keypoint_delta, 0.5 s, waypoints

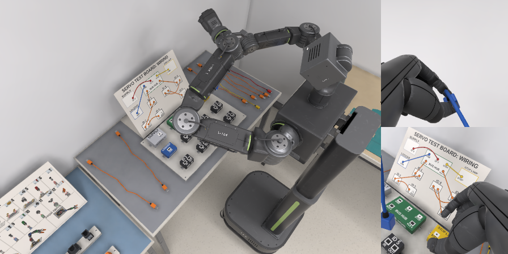R 126 985 963, -19 91 -38, -89 0 45, 22, tips 13 16 104, 13 63 105, 5 37 62, -9 34 55, -18 33 50. L 50 644 922, -27 52 81, 43 82 -38, 2, tips 14 -28 104, 14 -48 106, 5 -38 53, -9 -36 47, -18 -35 43. Base. Camera 2067, -1 84 55, 100 2 0

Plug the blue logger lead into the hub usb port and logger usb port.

R500500500496500502504500498t500501500i500499500m500500500r500500500l500500500 L500500500499496502502504498t500480492i503519491r500500500l500500500 B500500500
